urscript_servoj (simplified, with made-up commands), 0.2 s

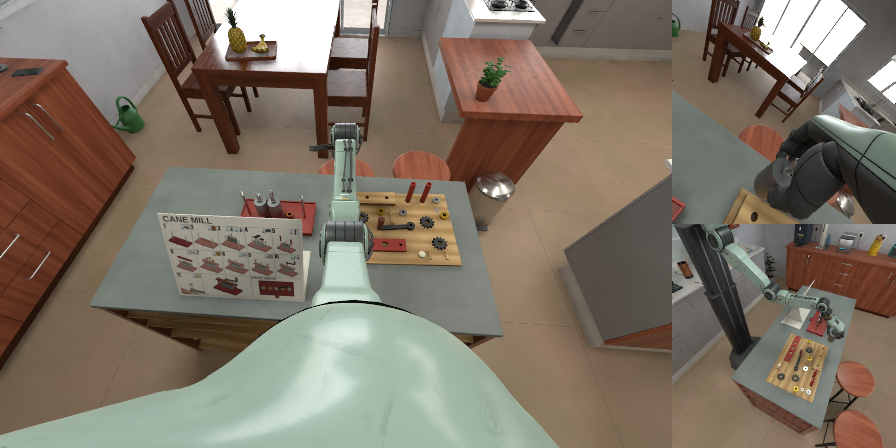R joints -9 45 53 -2 -61 3, 851 142 177, 0 0 -100, 99 12 0, 39, tips 19 26 149, 31 84 150, 7 84 150, -14 51 67. Torso joints 802. Base. Head 11 56. Camera 103 14 910, 55 11 -83, 19 -98 0
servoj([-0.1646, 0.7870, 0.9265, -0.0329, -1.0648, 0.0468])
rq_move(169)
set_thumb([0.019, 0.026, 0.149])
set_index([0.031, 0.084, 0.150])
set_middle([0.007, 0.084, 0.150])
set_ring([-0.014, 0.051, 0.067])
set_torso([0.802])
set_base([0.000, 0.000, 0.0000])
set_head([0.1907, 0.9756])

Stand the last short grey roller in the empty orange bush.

servoj([-0.2401, 0.7473, 1.0565, -0.0871, -1.1563, 0.1338])
rq_move(201)
set_thumb([0.023, 0.065, 0.135])
set_index([0.029, 0.064, 0.144])
set_middle([0.007, 0.064, 0.142])
set_base([0.000, 0.000, -0.0002])
